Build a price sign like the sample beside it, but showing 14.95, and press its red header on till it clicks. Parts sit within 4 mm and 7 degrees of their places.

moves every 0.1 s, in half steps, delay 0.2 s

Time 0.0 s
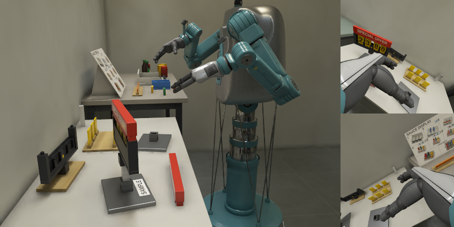C515 R491525628474548416416531544096t515488623i521606624m504606625e530537716 L512541523445549568570482570096t515512623i521394624m504394625e607553542

hold
B504503496
B515511486
B527519476
B533523471
B531522473
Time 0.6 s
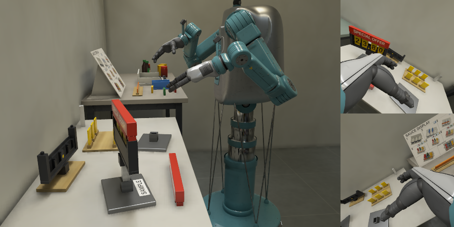C515 R488525629472548417417531546096t515488623i521606624m504606625e529537715 L505541523447549569572483568096t515512623i521394624m504394625e603553540

B521515481
B508506492
hold
hold
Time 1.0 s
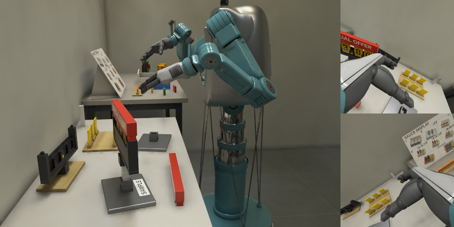C515 R474526629466548419420531552096t515488623i521606624m504606625e522537713 L484541522452549573576482562096t515512623i521394624m504394625e582553532

hold
hold
hold
hold
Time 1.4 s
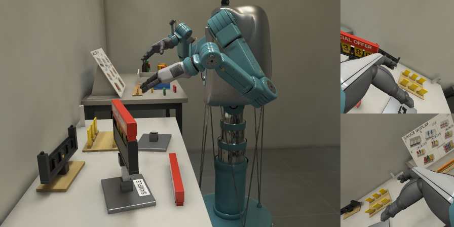C515 R475525629466548419420531552096t515488623i521606624m504606625e523537713 L485541523452549573576482562096t515512623i521394624m504394625e582553532

L481498511492508501500t500497501i500503501m500504500
L458500523482516501500t500491501i500509501m500509500
L432508543471526505500t500488501i500511501m500512500
L414516562461536507500t500488500i500512500m500512500
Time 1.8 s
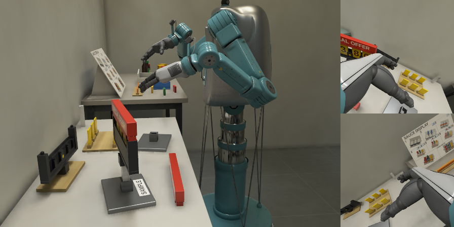C515 R475525629466548419420531552096t515488623i521606624m504606625e523537713 L483541524455552572579485560096t515510624i521396625m504396625e581553531

L405522580453542511500t500489500i500511500m500512500
L404528590449544513500t500488500i500511500m500512500
L406530597449546515500t500487500i500511500m500512500
L410530602449546518500t500488500i500511500m500512500
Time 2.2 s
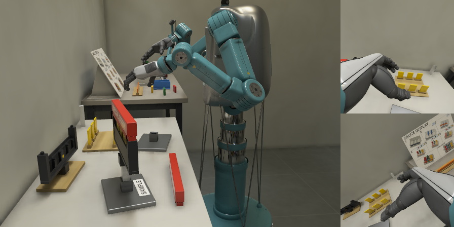C515 R475525629466548419420531552096t515488623i521606624m504606625e523537713 L465546538470570564592505538068t515495624i521412626m504412625e567553520

L413532604448546523500t500499500i500503500m500503500e392494490
L418534608447546524500t501490499i500507499m500504499e390496506
L421536611447544524500t499500500i500503500m500502500e390496522
L422536612449544525500t500497500i500504500m500504500e393498537
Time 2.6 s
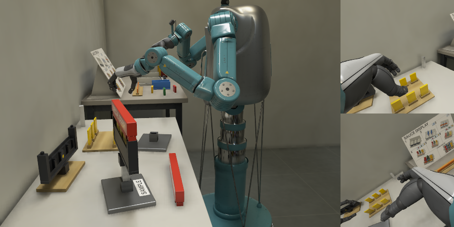C515 R475525629466548419420531552096t515488623i521606624m504606625e522537713 L447553559477588543597525500047t515485625i521422626m504423625e545551514

L424536613447544527500t500490498i500507499m500504499
L427538616446544528500t502473493i499517496m500509498
L428540614446542528500t500498500i500502500m500501500
L428544614445542530500t499509502i500494501m500498501
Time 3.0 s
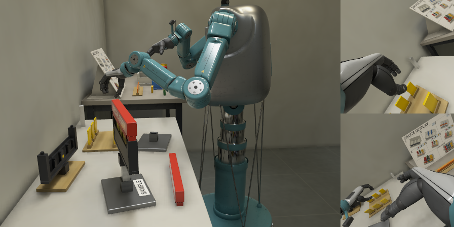C515 R475525629466548419420531552096t515488623i521606624m504606625e523537713 L431562581470594515584533458032t515476623i521430625m504427624e522550521

L429546613445542530500
L431548611445540530500
L431550604445536530500
L433552592449532528500
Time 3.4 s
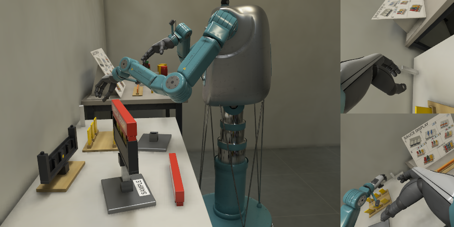C515 R475525629466548419420531552096t515488623i521606624m504606625e523537713 L415571603451587489560524424035t515478624i521428625m504427625e504548538

L442548569461524523500
L455540546472518516500
L469530526482512509500
L479520514491506505500
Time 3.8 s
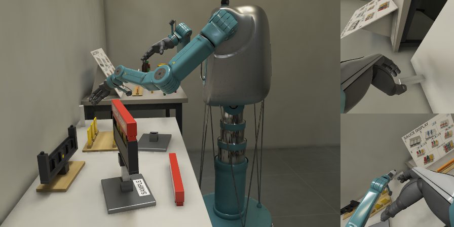C515 R475525629466548419420531552096t515488623i521606624m504606625e523537713 L401581619433570474540504409037t515479624i521428625m504427625e493543557

L488514506
L492508501
L496504499
hold
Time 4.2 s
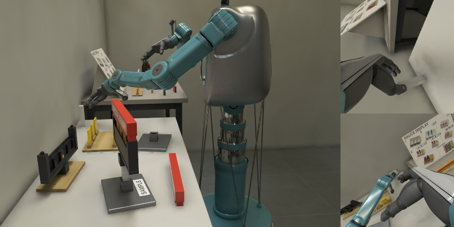C515 R475525629466548419420531552096t515488623i521606624m504606625e523537713 L397585621430566472537500407037t515479624i521428625m504427625e491541565

hold
hold
L491514495
L482528491
L475534490500502500500
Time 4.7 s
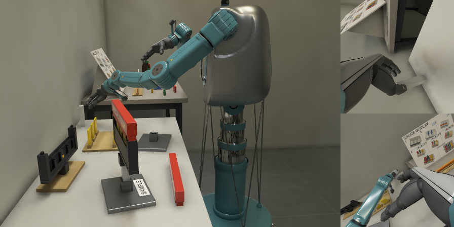C515 R475525629466548419420531552096t515488623i521606624m504606625e523537713 L396585621430566472537500407037t515479624i521428625m504427625e491540565

L473534491
L476530491
L482522493
L487514494
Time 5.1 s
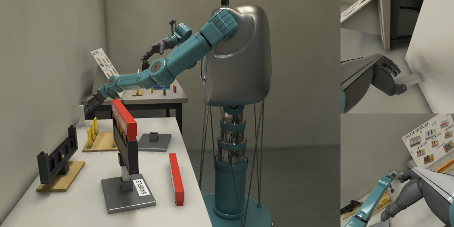C515 R475525629466548419420531552096t515488623i521606624m504606625e523537713 L391591619430566473536500407037t515479624i521428625m504427625e489537570

L491508495t501497500i500501500m500502500
Lt501495500i500504500m500504500
Lt500495500m500504500
Lt500495500i500504500m500504500
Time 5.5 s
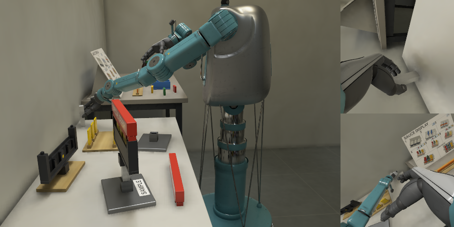C515 R475525629466548419420531552096t515488623i521606624m504606625e523537713 L389595618430566473536500407037t515479624i521428625m504427625e487533576

L500502500t500496500i500504500m500504500
Lt500496500m500504500
Lt500496500i500504500m500504500
Lt500496500i500504500m500504500
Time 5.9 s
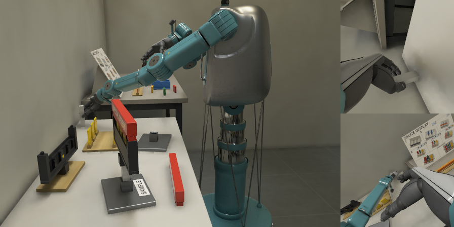C515 R475525629466548419420531552096t515488623i521606624m504606625e523537713 L388595618430566473536500407025t515473624i521433625m504433625e487533577

Lt500501500m499500500
Lt500497499i500501500m500501500
L500500500t501490497i500504499m500502499
Lt501484495i500507497m500505498
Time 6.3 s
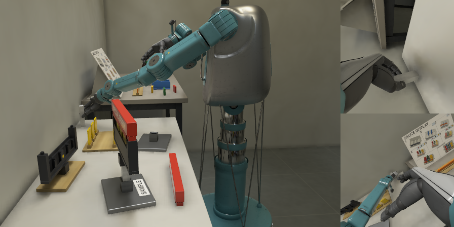C515 R475525629466548419420531552096t515488623i521606624m504606625e523537713 L388595618430566473536500407020t515471625i521436625m504436625e487533577

Lt501485495i500508497m500505498
Lt501485496i500509497m500506498
Lt501486496e506508502
hold
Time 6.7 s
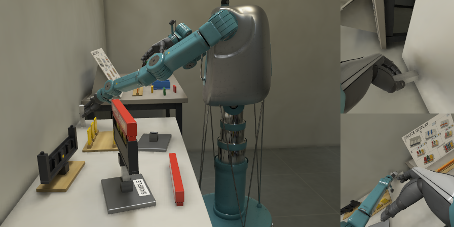C515 R475525629466548419420531552096t515488623i521606624m504606625e523537713 L388595618430566473536500407017t516468624i521436625m504436625e487533577

Le508508506
L500494500
L500480500
L503458497
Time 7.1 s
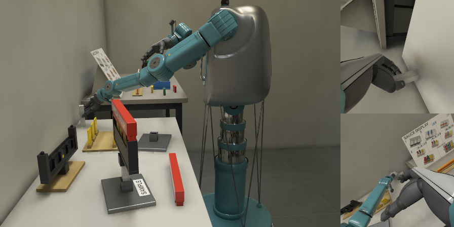C515 R475525629466548419420531552096t515488623i521606624m504606625e522537713 L388595618430566473536500407017t516468624i521436625m504436625e488534577

L515440491501504498500
L528428484504510495500
L550424473505518494500
L570426461505524491500e524520391
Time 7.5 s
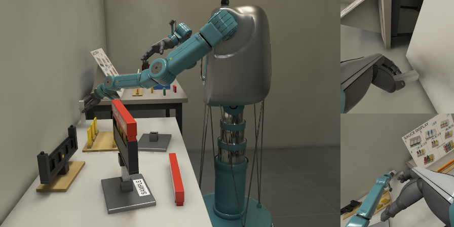C515 R475525629466548419420531552096t515488623i521606624m504606625e522537713 L390587617430566474535500406017t516468624i521436625m504436625e490539570

L589436451507530488500
L602446441507532488500
L609460432507532488500
L612472428508532491500
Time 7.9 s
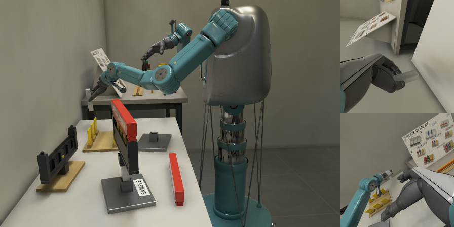C515 R475525629466548419420531552096t515488623i521606624m504606625e523537713 L403572610431571488519502402017t516468624i521436625m504436625e494543547

L612482426506528492500
L611490423505524494500
L611500420505520497500
L608508417504516501500
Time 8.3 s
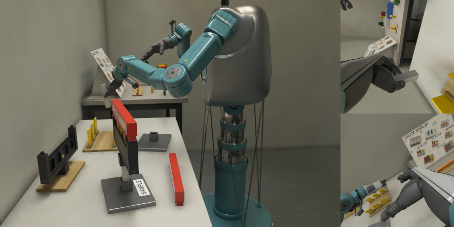C515 R475525629466548419420531552096t515488623i521606624m504606625e523537713 L427566596435575506498506400017t516468624i521436625m504436625e506539520

L606512416502512504500
L605514418501508506500
L592516428498504506500
L573518441497500507500
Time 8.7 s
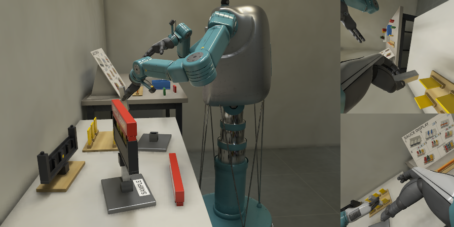C515 R475525629466548419420531552096t515488623i521606624m504606625e523537713 L450566579435575516485508401017t516468624i521436625m504436625e524522497

L563518448497498507500
L564522449497498507500
L564524449495496509500
L558528454494494511500
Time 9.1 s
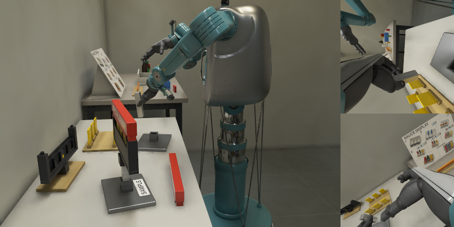C515 R475525629466548419420531552096t515488623i521606624m504606625e523537713 L467570566432571516483506402017t516468624i521436625m504436625e527491489

L544532461495494509500
L530532475497496507500
L517528488
L507520495499498502500
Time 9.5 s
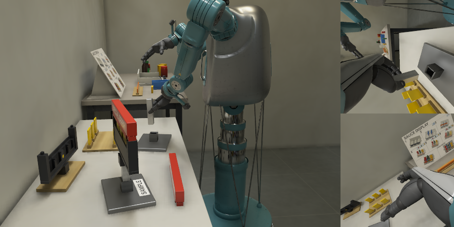C515 R475525629466548419420531552096t515488623i521606624m504606625e523537713 L478575557427567511486502401017t516468624i521436625m504436625e525482490

L503512497
L501506498
L500502500
hold
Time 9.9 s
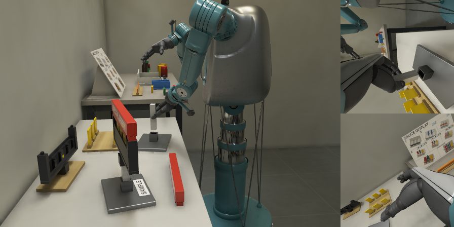C515 R475525629466548419420531552096t515488623i521606624m504606625e523537713 L481580554425565509488500401017t516468624i521436625m504436625e526486489

hold
L500500500
L501504498498498499500
L501510498497498497500
L500510500
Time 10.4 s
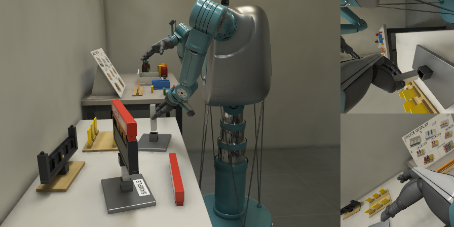C515 R475525629466548419420531552096t515488623i521606624m504606625e523537713 L481580554425565509488500401017t516468624i521436625m504436625e526487489

L498510499
L498510499
L500512500
L502512501
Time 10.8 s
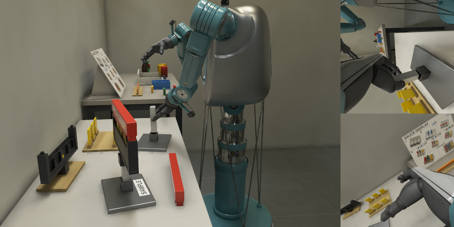C515 R475525629466548419420531552096t515488623i521606624m504606625e523537713 L481582554426566508489499401017t516468624i521436625m504436625e527489489

L501510498t500487496i499510497
L501510498
L500510500
L500510500
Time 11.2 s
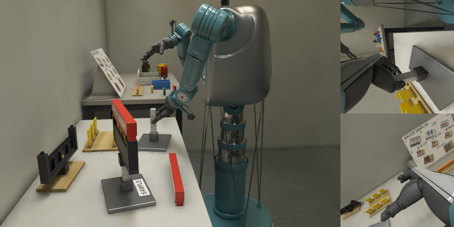C515 R475525629466548419420531552096t515488623i521606624m504606625e523537713 L481585554426566508489499401017t516468624i521436625m504436625e528492488

L500510500
L500512500
L500512500
L500510500
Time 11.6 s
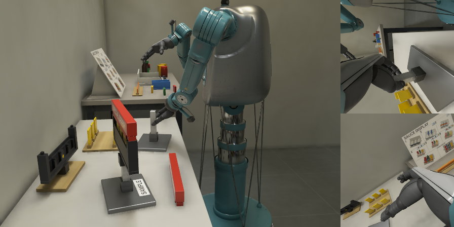C515 R475525629466548419420531552096t515488623i521606624m504606625e523537713 L481587554426566508489499401017t516469624i521437625m504436625e529494488

L500510500
L500510500
L501510498
L501510498
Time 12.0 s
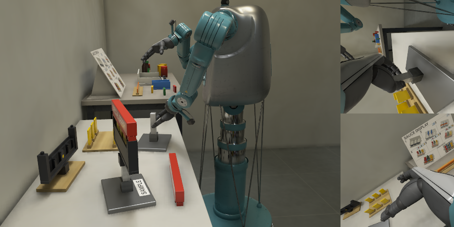C515 R475525629466548419420531552096t515488623i521606624m504606625e523537713 L481589554426566508489499401017t516469624i521437625m504436625e530497488

L500510500
hold
hold
hold
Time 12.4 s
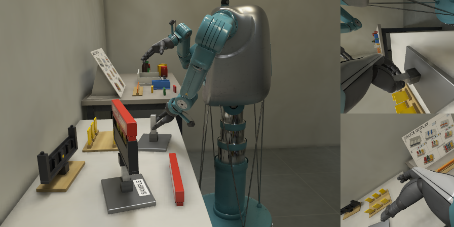C515 R475525629466548419420531552096t515488623i521606624m504606625e523537713 L481592554426566508489499401017t516469624i521437625m504436625e531499488

Lt500492498i500505499m501503499
Lt500499500i500501500m500501500
Lt500501500i500499500m500499500
Lt500501500i500499500m500498500
Lt500502500i500498500m500498500
Lt500502500i500497500m500497500
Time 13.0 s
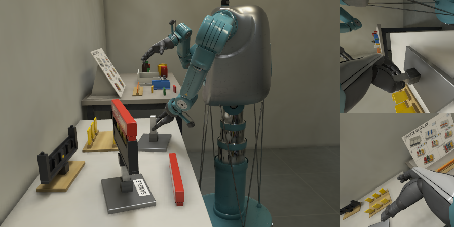C515 R475525629466548419420531552096t515488623i521606624m504606625e523537713 L481592554426566508489499401020t516470624i521436625m504436625e531500488

Lt500506500i500494500m500494500
Li500496500m500495500
Li500497500
Lt500502500
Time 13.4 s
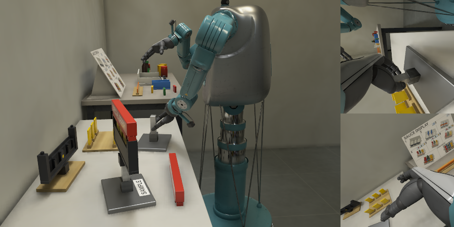C515 R475525629466548419420531552096t515488623i521606624m504606625e523537713 L481592554426566508489499401026t515473624i521432625m504432625e531500488

L508492499
L523476498
L538466495502498501500
L546468488506496502500
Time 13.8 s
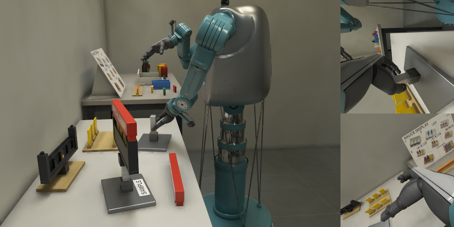C515 R475525629466548419420531552096t515488623i521606624m504606625e523537713 L482591554426566508489499401033t515477624i521429625m504429625e530499488

L549478481513494506500
L550494473521492509500
L545504472522490510500
L534504476518492507500
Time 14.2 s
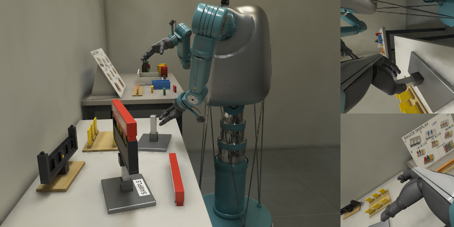C515 R475525629466548419420531552096t515488623i521606624m504606625e523537713 L491585551424565509492503400033t515477624i521429625m504429625e528490489

L524502483511496506500
L513502490505498504500
L507502495503498503500
L503500497
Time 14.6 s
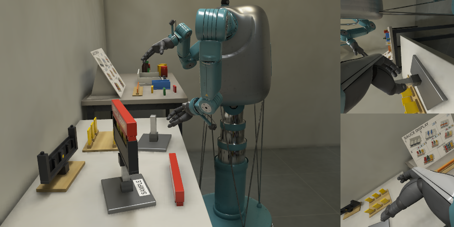C515 R475525629466548419420531552096t515488623i521606624m504606625e523537713 L498585547420559512496515401033t515477624i521429625m504429625e530493488

hold
L500500500
hold
hold
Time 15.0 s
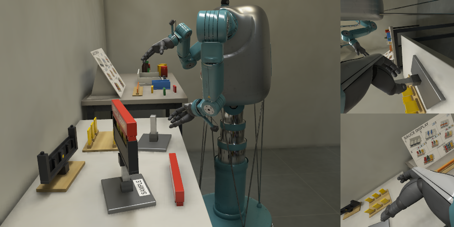C515 R475525629466548419420531552096t515488623i521606624m504606625e523537713 L499585546419558513497517402033t515477624i521429625m504429625e530494488

R500490500e511514480 L500492500e503490500
R501476498e524524458 L500476500e507476498
R503460500e532516444 L500460500e510460498
R503450500e531502440 L500450500e508450499
R500446500e527492442 L500446500e507446498
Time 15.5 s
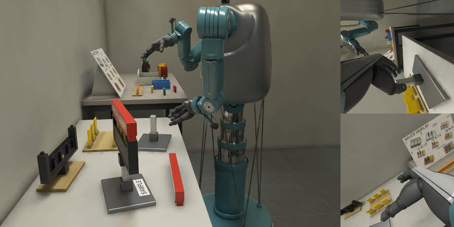C515 R475522629466548419420531552096t515488623i521606624m504606625e525540708 L499582546419558513497517402033t515477624i521429625m504429625e531491488

R498454499e525486450 L500452500e510452498
R500458500e525482456 L500458500e510458498
R500460500e528482453 L500460500e510460498
R498466499e535484451 L500464500e513466497
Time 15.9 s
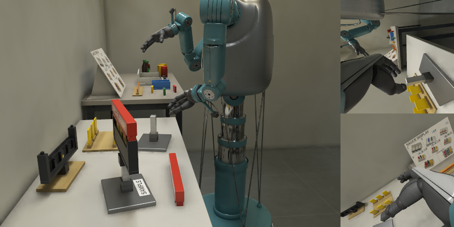C515 R476511629466548419420531552096t515488623i521606624m504606625e530538697 L499571546419558513497517402033t515477624i521429625m504429625e532480487

R498480499e539494452 L500480500e513480497
R500494500e527504463 L500494500
Re509506482
hold
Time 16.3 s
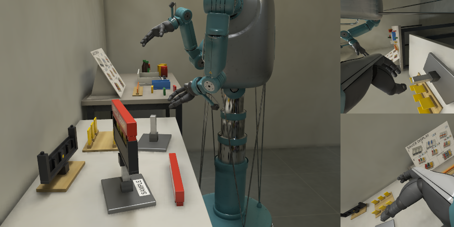C515 R475505629466548419420531552096t515488623i521606624m504606625e537535687 L499565545419558513497517402033t515477624i521429625m504429625e535473487

hold
R500498500
hold
B501505504
